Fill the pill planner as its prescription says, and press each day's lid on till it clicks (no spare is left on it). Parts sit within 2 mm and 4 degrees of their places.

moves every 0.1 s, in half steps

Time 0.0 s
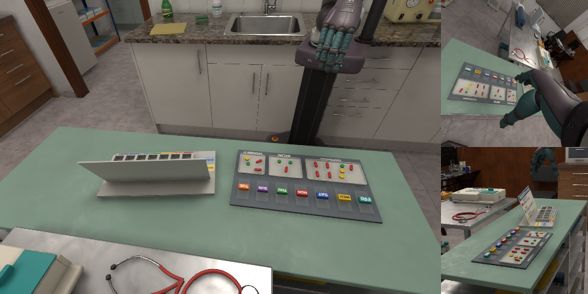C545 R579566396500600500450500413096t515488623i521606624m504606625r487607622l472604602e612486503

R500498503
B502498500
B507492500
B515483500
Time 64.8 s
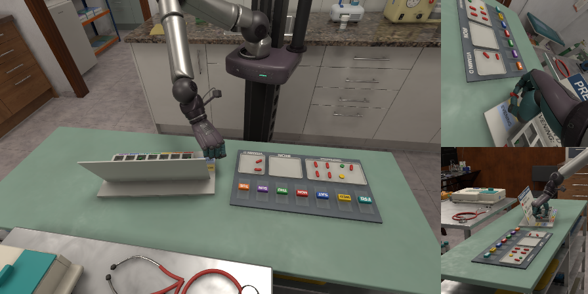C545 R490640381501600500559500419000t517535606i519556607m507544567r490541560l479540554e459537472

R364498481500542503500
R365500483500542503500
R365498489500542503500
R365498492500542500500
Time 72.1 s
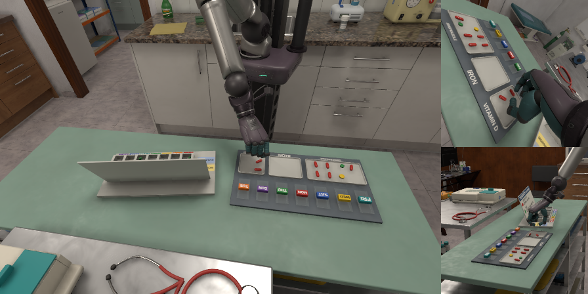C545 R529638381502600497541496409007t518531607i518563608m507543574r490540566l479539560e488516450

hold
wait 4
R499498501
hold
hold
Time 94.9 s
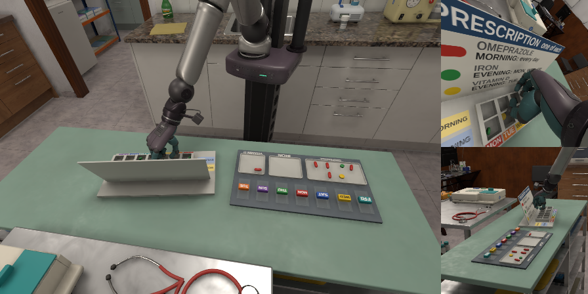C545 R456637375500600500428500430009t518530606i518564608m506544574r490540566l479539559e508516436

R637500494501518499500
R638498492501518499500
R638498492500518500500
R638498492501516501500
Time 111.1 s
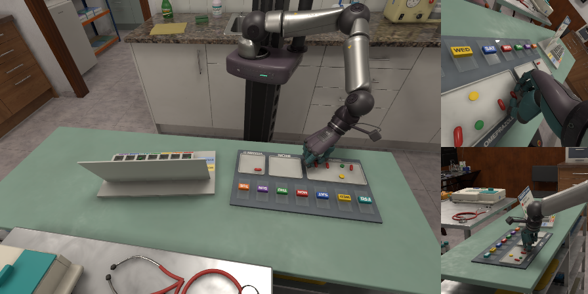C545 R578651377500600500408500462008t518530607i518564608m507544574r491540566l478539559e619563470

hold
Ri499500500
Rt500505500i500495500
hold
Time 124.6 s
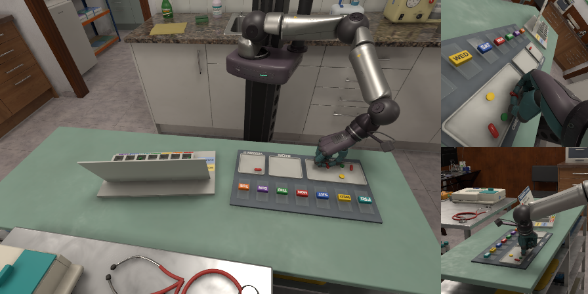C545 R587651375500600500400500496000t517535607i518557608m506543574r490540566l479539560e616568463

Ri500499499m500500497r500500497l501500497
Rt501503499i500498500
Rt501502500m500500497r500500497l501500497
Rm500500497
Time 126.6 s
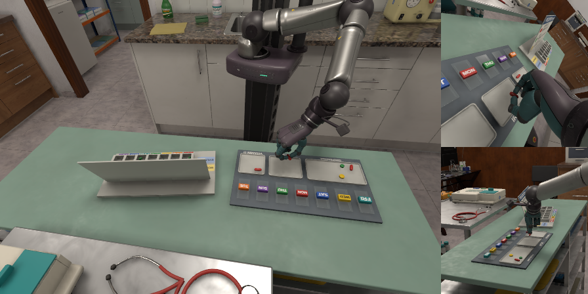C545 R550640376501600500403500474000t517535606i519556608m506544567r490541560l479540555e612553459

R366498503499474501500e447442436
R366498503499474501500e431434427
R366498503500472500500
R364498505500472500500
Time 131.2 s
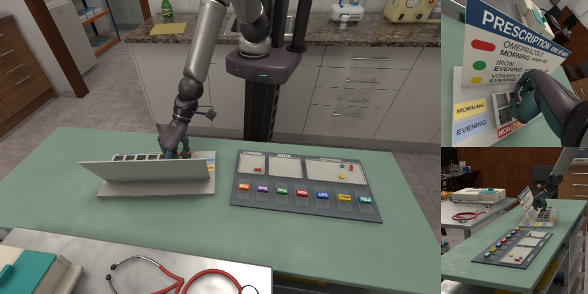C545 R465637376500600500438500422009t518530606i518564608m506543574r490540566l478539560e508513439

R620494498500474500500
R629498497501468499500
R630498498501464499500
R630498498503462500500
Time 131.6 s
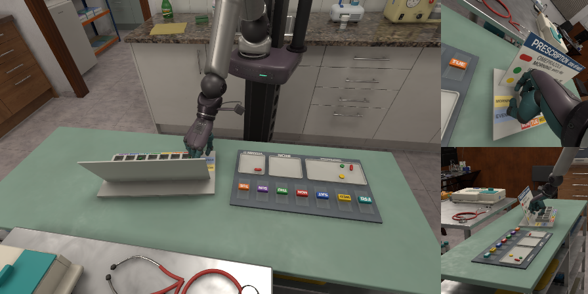C545 R487637376500600501454501411009t518530606i518564608m506543574r490540566l478539560e515509440

R630498498501462501500
R630498496500462500500
R629498497501462499500
R629500497501462499500
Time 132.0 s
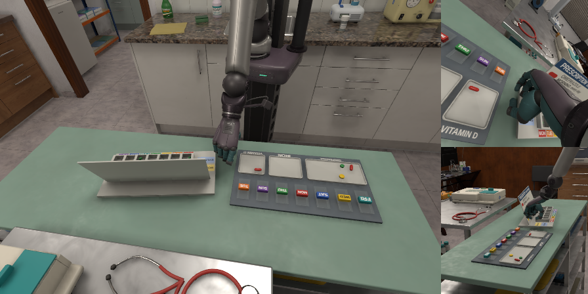C545 R509637375499600502475501403009t518530606i518564608m506543574r490540566l478539560e521506441

R629500497501462499500
R630500498501462499500
R630498498501462499500
R630498498501462499500
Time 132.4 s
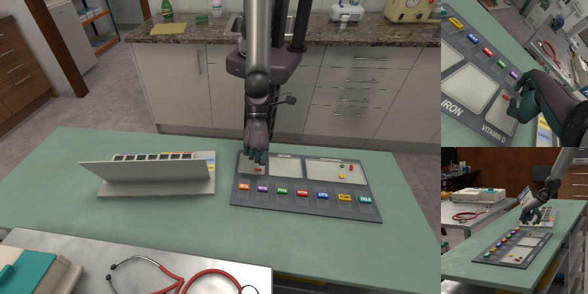C545 R532637374499600503498503400009t518530606i518564608m506543574r490540566l478539560e528506440

R630498498501462499500
R630498498501460499500
R629498497500462500500
R629498497500462500500
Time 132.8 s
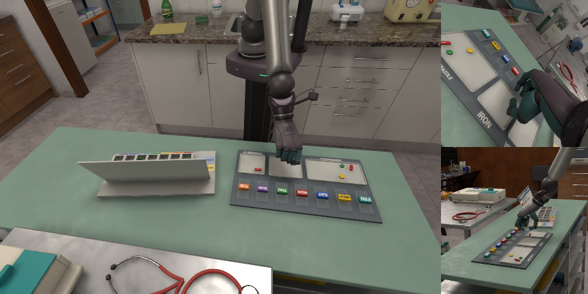C545 R555637373499600503521503402009t518530606i518564608m506543574r490540566l478539560e534507439

R629498497500462500500
R630498498501462499500
R630498498501462499500
R629498500501464499500
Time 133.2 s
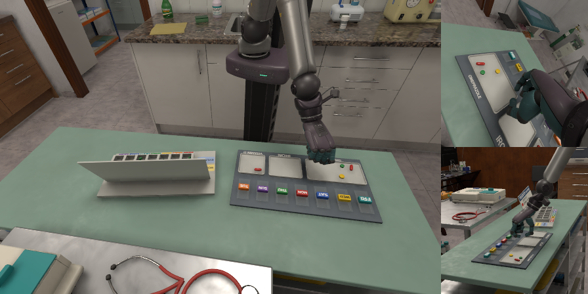C545 R577637372498600504543504410009t518530606i518564608m506543574r490540566l478539560e542509436

R627498499501468499500
R623498497500474500500
R612500498500482500500
R595504499500490500500
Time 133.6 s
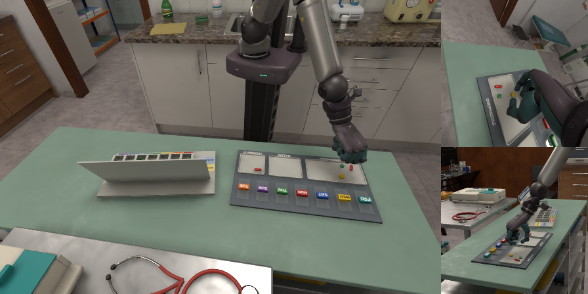C545 R598637371497600504556505417009t518530606i518564608m506543574r490540566l478539560e551513434

R569512500
R545518500
R523516502
hold
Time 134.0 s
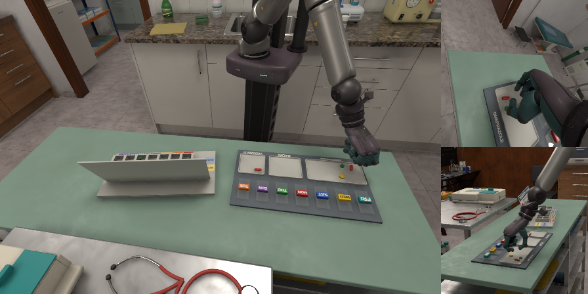C545 R606640371497600504557505418009t518530606i518564608m506543574r490540566l478539560e559516434

hold
hold
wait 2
R499510501
R499522501499504499500
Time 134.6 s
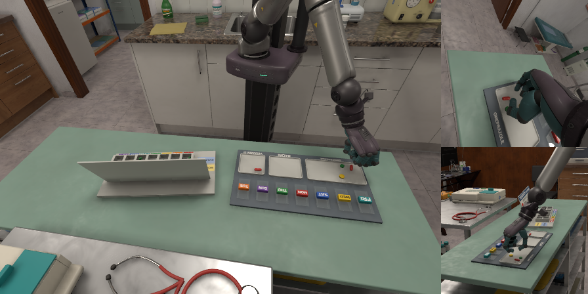C545 R606641371497600504556505418009t518530606i518564608m506543574r490540566l478539560e560517433

R497534500499506499500
R497538500499508499500
R497538503
R499534504
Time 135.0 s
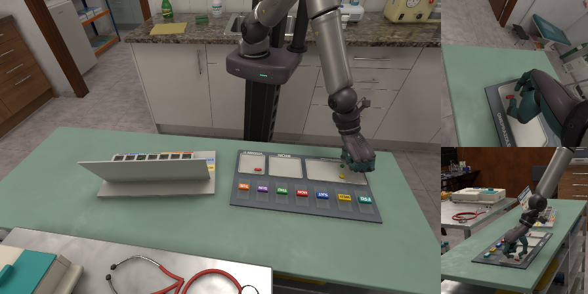C545 R606648371498600504553504415009t518530606i518564608m506543574r490540566l478539560e562521431

R499526504
R499518501
R499510501
hold
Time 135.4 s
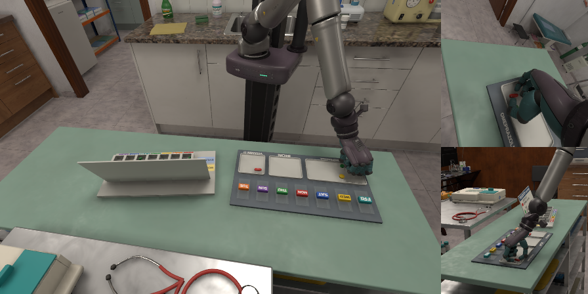C545 R606651371498600503553504415009t518530606i518564608m506543574r490540566l478539560e563523429

hold
Rt499505500i500495500
hold
Rt500504500
Ri500495500
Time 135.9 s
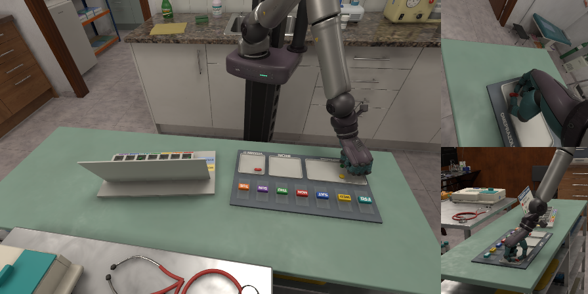C545 R606651371498600503553504415002t517535606i518560608m506543574r490540566l478539560e563523429

hold
Rt500501500i501495500
Rt500498500i500499500
Rt500501499i500499499m500500498r500500498l500500498
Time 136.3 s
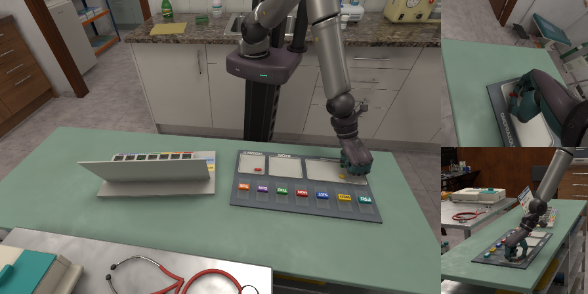C545 R606651371498600503553504415001t518534607i519557608m506543574r490540566l478539560e563523429

Rt500501498m500500497r500500497l501500497
Rt500503499i500497499m500500497
Rm500500497r500500497l501501497
Rm500500497
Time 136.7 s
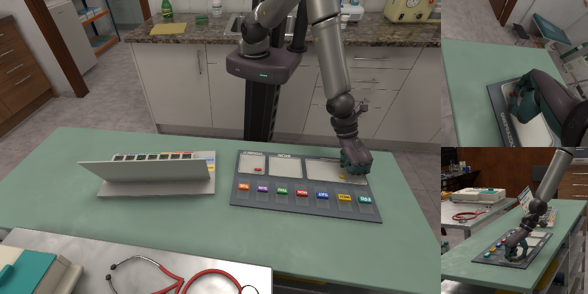C545 R606651371498600503553504415000t518535606i519556607m506543572r490540563l479539557e563523429

Rm500500497r500501498
Rm500500497r500501498l500501499
hold
R499488501
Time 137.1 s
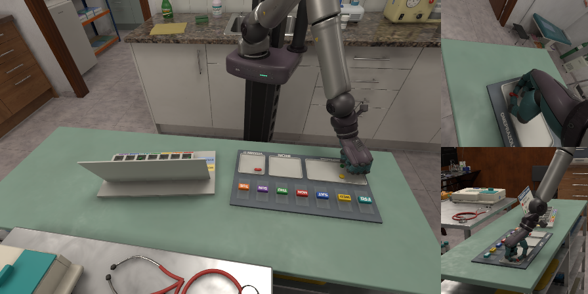C545 R606651371498600503553504415000t518535606i519556608m507544568r490541561l479540555e563523429

R499474501
R496452502
R486440504500502500500t500502499i500497499
R455444503500504500500
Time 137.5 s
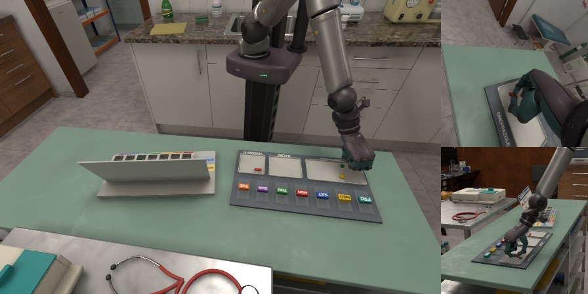C545 R605645371498600503553504415000t518535606i519555608m507544567r490541560l479541555e562519432

R421458504500506500500
R390478506500512500500t500503499
R376488507500516500500
R370496507499520501500
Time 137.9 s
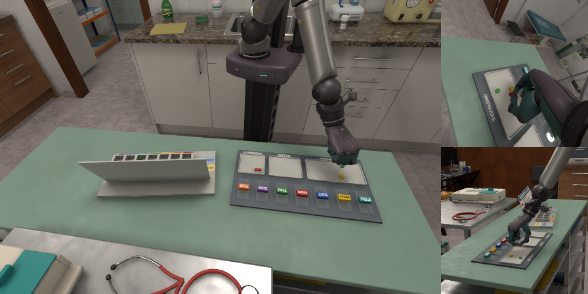C545 R589640371498600503548504412000t518535606i519555608m507543567r490541560l479541555e550513434

R370498507499522501500
R369500509497522500500
R369498509499522499500
R367498507499522499500
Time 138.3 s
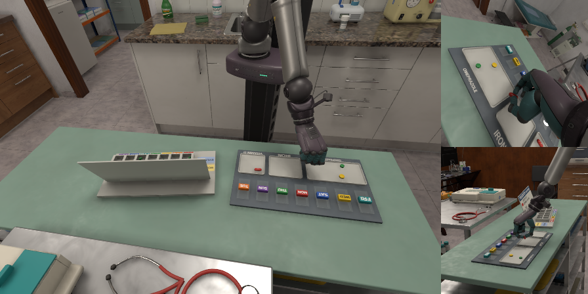C545 R567640372499600502536503407000t518535606i519555608m507543567r490541560l479541555e536510435

R369498506500522500500
R370500507500522500500
R370498507499522501500
R369498509499522501500
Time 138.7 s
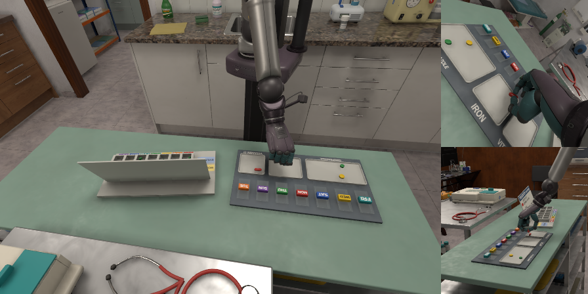C545 R544640373499600502523502403000t518535606i519555608m507543567r490541560l479541555e522509437

R367498507499522501500
R369498506499524499500
R369500506499524499500
R367500507499524499500
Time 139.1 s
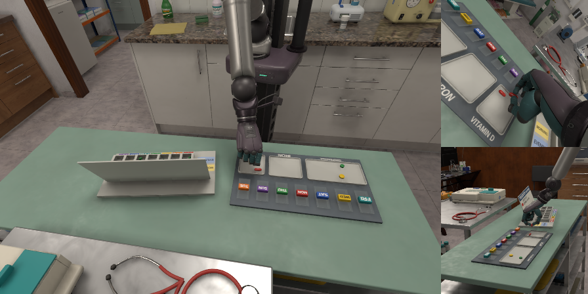C545 R521640374500600502509502400000t518535606i519555608m507543567r490541560l479541555e508510442

R369500509499522501500
R369498509499522501500
R370498507497522500500
R370498507499522499500
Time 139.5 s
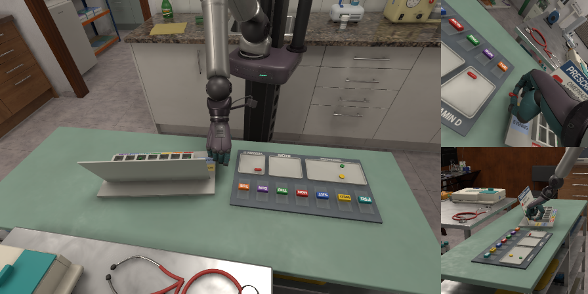C545 R498640375500600501496501400000t518535606i519555608m507543567r490541560l479541555e496512447

R370498507499522499500
R376498507500518500500
R381500507499514501500
R401510505499508501500
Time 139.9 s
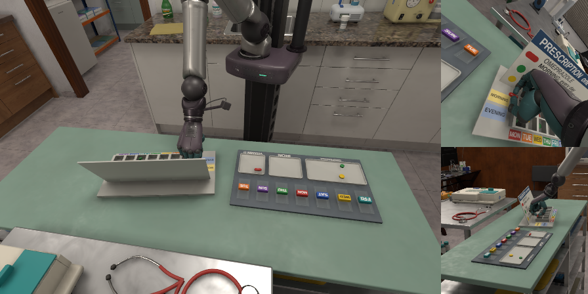C545 R477640376500600501485501401000t518535606i519555608m507543567r490541560l479541555e484516454

R421520504499506501500
R453528504i501497498
R479530503
R496522502
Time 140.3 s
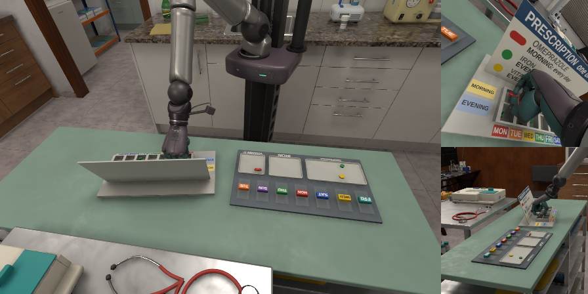C545 R466644377500600500482500402000t518535606i519555608m507543567r490541560l479541555e477522456

hold
hold
hold
Rt500502500
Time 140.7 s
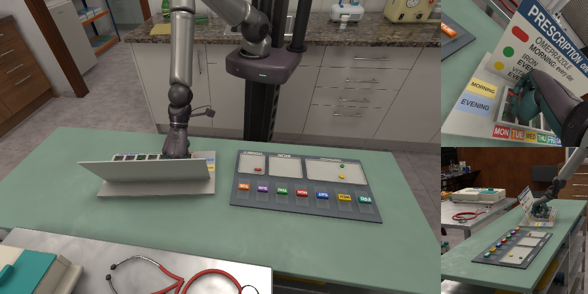C545 R466646376500600500482500402000t518535606i519555608m507543567r490541560l479541555e476523456

Rt500501500i500499500
Rt500499500i500501500
Rt500496501i500503500
Rt500494501i500505500
